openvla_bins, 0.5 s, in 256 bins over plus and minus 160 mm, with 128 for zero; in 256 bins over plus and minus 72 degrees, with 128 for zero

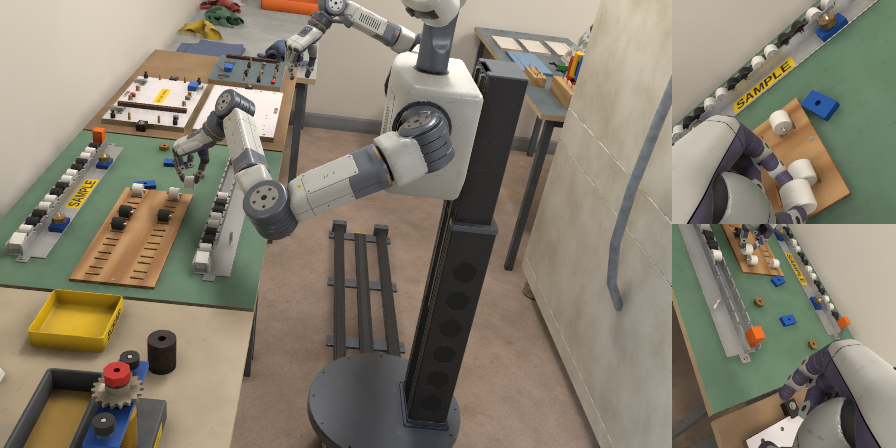R -106 -437 1989, -12 87 48, -77 23 -60, 25, tips 15 19 124, 15 75 125, 6 43 74, -10 40 66, -21 39 59. L -361 -117 1675, -12 87 48, 99 11 6, 10, tips 15 -29 124, 15 -63 125, 7 -44 64, -10 -41 57, -21 -40 52. Base. Camera 813, 12 -87 -48

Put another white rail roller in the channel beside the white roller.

128 128 128 128 128 128 65 128 128 128 128 128 128 128 128 128 128 128 128 128 128 128 183 129 159 128 128 128 0 129 128 128 128 128 128 128 128 128 128 127 128 128 127 127 128 128 128
